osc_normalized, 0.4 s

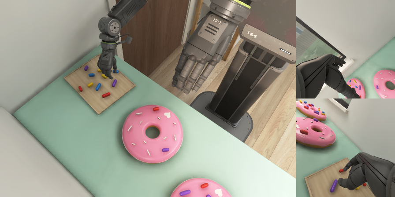R 440 -457 897, -4 13 -99, 95 32 1, 13, tips 12 21 104, 13 57 105, 5 37 62, -8 34 55, -18 33 49. L 515 -90 1325, 0 0 -100, -100 0 0, 81, tips 13 10 103, 18 -89 104, 3 -90 105, -11 -90 102, -24 -88 86. Base. Camera 783 14 1683, -38 -31 -87, -63 77 1

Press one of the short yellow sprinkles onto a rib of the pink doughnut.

[-0.001, -0.341, -0.294, 0.072, 0.018, -0.334, 0.69, 0.000, 0.000, 0.000, 0.000, 0.000, 0.000, 0.000, 0.000, 0.000, 0.000, 0.000, 0.000, -0.002, -0.006, 0.004, 0.000, 0.000, 0.000, 0.000, 0.000, 0.000, -1.00, 0.000, 0.000, 0.000, 0.000, 0.000, 0.000, 0.000, 0.000, 0.000, 0.000, 0.000, 0.000, 0.000, 0.000, 0.000, 0.000, 0.000, 0.000]
